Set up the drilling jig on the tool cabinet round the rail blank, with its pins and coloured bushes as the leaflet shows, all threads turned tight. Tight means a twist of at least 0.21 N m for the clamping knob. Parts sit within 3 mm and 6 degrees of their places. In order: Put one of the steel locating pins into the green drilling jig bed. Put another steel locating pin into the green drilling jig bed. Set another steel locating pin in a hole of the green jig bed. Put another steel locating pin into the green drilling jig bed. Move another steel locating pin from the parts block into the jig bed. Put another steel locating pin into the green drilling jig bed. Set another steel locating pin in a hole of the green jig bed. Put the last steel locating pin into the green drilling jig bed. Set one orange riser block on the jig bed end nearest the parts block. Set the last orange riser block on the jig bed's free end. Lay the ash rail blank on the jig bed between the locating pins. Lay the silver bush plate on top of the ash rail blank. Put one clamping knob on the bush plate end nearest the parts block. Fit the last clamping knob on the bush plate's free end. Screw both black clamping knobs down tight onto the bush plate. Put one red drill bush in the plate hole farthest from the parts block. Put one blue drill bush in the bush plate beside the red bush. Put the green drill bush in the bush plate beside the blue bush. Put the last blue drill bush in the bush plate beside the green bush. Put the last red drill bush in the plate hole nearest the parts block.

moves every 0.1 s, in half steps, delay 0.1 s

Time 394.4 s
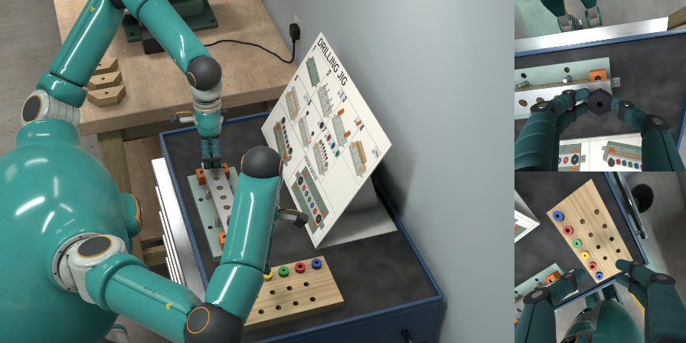C542 R494791509500600500491500400043t500469646i512530647m488530647e475755440 L465803593500600500491500600027t500522645i512478646m488478646e417724647

R489502526500430500500
R489502526500430500500
R489502528500432500500
R489502528500432500500e518502519
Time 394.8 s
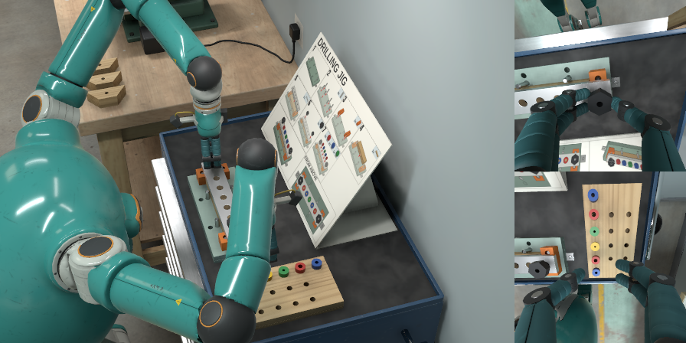C542 R491791515500600500542500409043t500469646i512530647m488530647e480757445 L465803593500600500491500600027t500522645i512478646m488478646e417724647

R487502526500430500500e517502521
R487500526500430500500e517500523
R489502526500432500500e520506526
R489500528501432498500e522508528
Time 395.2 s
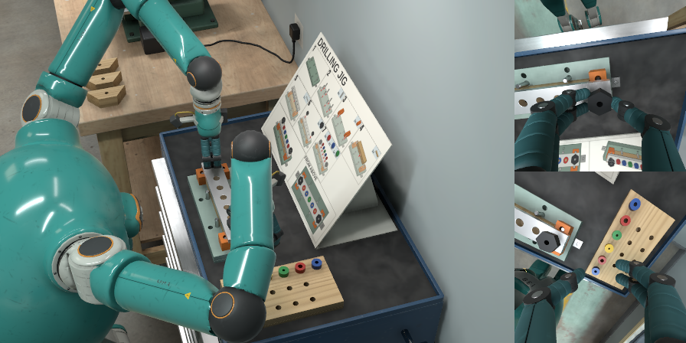C542 R489791521500600500582500442043t500469646i512530647m488530647e484757450 L465803593500600500491500600027t500522645i512478646m488478646e417724647

R489504528500430500500e520510526
R489502526500430500500e514500524
R489502526500432500500e509492521
R489500528500432500500e512494524
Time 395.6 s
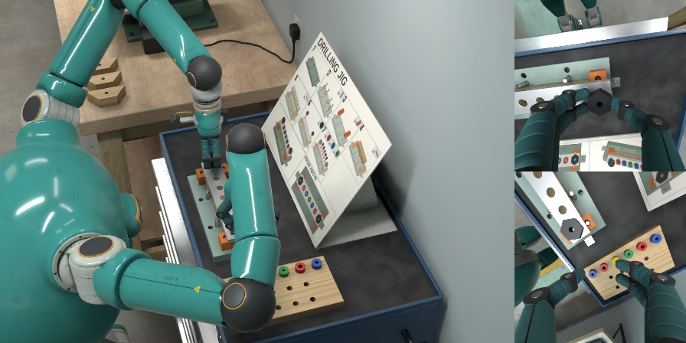C542 R486792527500600500600500490043t500469646i512530647m488530647e487757455 L465803592500600500491500600027t500522645i512478646m488478646e417724647

R487502527500430500500e512498526
R489502526500430500500e510494523
R489504526500432500500e512496526
R489502528500432500500e513500528
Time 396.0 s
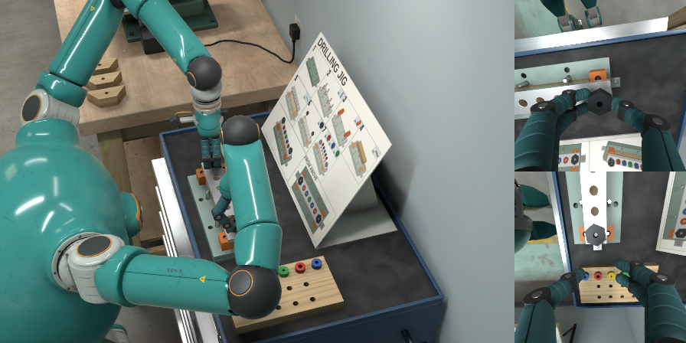C542 R484792533500600500591500541043t500469646i512530647m488530647e490756461 L465803592500600500491500600027t500522645i512478646m488478646e417724646

R489504528500430500500e510494523
R489504526500430500500e508494523
R487504526500432500500e511504528
R490510524500432500500e515514531
